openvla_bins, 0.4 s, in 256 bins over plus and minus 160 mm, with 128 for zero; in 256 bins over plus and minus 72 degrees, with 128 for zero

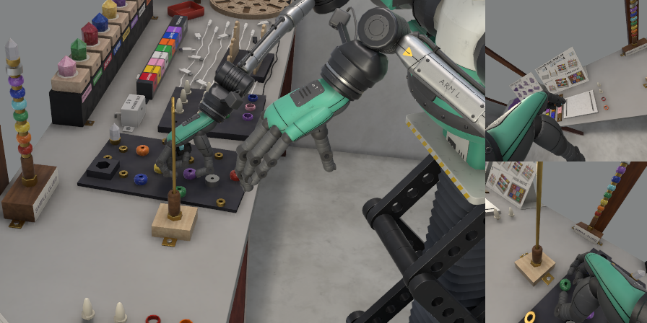R -112 36 1585, 2 97 22, -98 6 -17, 20, tips 17 22 106, 17 71 107, 7 44 70, -10 40 62, -22 40 55. L 59 9 1043, -3 84 55, 97 -10 21, 96, tips 15 12 123, 21 -106 124, 4 -106 125, -13 -107 122, -28 -104 102. Base. Camera 1751, 4 -84 -55

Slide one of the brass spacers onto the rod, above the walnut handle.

158 97 187 129 128 128 55 128 128 128 128 128 128 128 128 129 128 128 129 128 128 130 128 128 128 128 128 128 255 128 128 128 128 128 128 128 128 128 128 128 128 128 128 128 128 128 128
